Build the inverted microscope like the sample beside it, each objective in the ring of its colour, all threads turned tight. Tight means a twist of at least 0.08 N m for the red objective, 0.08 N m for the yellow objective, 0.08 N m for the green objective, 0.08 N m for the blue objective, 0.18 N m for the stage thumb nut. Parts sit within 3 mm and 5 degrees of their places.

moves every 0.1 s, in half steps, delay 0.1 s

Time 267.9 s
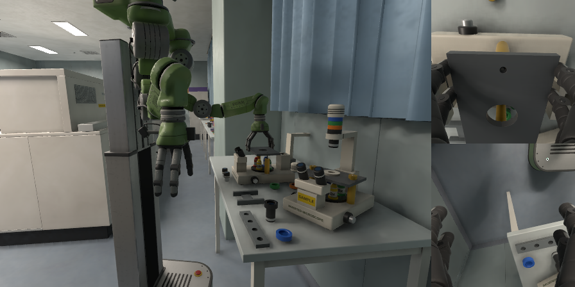C510 R473547387500600500514500599126t518426647i518574647m482574647r482426647e443502456 L559561553501600498599499510113t518564647i518436647m482436647r482564647e481506552

L498518501
L498508501m500578482r500424482
hold
hold
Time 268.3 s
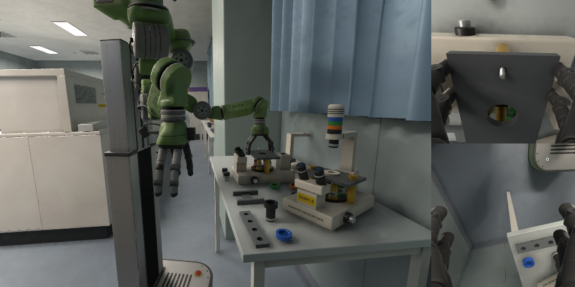C510 R473547387500600500514500599126t518426647i518574647m482574647r482426647e443502456 L559565553501600498599499510113t518564647i518436647m482436647r482564647e481508552

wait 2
L498498501500500500500t500473502i500542500m500543500r500458500
L498496501t500501500i500500501m500500501r500500501
Li500499500m500499500r500501500
L498492501t500501500i500499500m500499500r500501500
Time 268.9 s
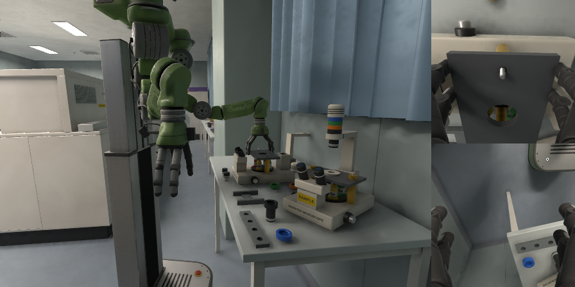C510 R473547387500600500514500599126t518426647i518574647m482574647r482426647e443502456 L559565553501600499599499510115t518565647i518435647m482435647r482565647e481508552

L498478501t500501500i500499500m500499500r500501500
L498466501t500502500i500499500m500499500r500502500
L497474499t500509499i500494500m500494500r500506500
L496490499t500507500r500506500
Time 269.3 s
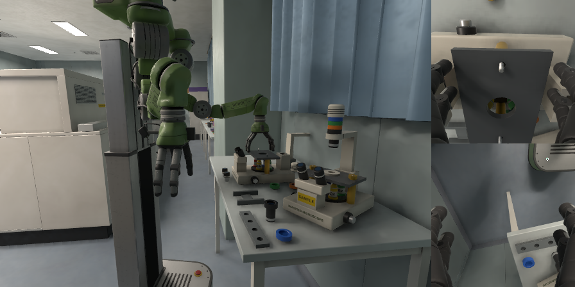C510 R473547387500600500514500599126t518426647i518574647m482574647r482426647e443502456 L559561553502600498599499510120t518568647i518432647m482432647r482567647e481507552

hold
hold
L510462505499498503500t500496500i500503500m500503500r500498500
L525420511497494505500t500490500i500509500m500509500r500492500
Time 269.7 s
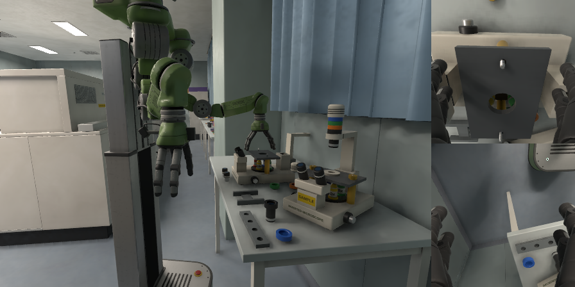C510 R473548387500600500514500599126t518426647i518574647m482574647r482426647e443502456 L559560553501600498599499510126t518575647i518426647m482426646r482574647e481506552

L540398527497474505500t500488500i500512500m500512500r500489500
L542406545498448507500t500490500i500511500m500511500r500490499
L518444574501422508500t500493500i500511500m500511500r500490499
L483494594503406508500t500494500i500511500m500511500r500490500
